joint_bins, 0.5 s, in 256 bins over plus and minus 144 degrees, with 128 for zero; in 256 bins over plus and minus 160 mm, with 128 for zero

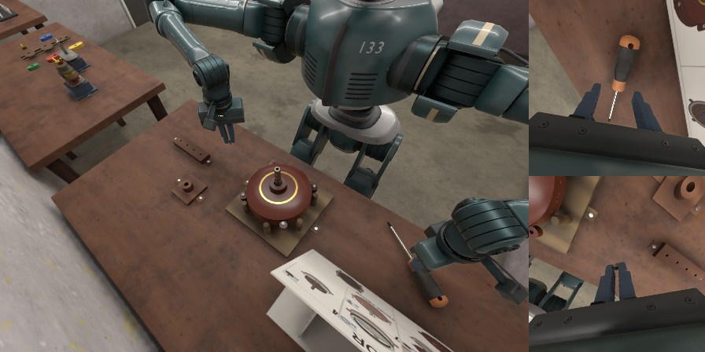R joints 112 58 -111 135 -84 81 29, 320 -204 116, 0 -1 -100, 71 -70 1, 8. L joints 116 86 -123 129 -92 90 97, 300 362 76, -10 6 -99, 81 -58 -12, 50. Torso joints 378. Base. Camera 604 220 623, -39 -41 -82, -64 77 -8

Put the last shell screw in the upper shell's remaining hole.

126 106 133 126 131 125 147 0 128 128 128 128 128 128 128 116 128 128 128 128
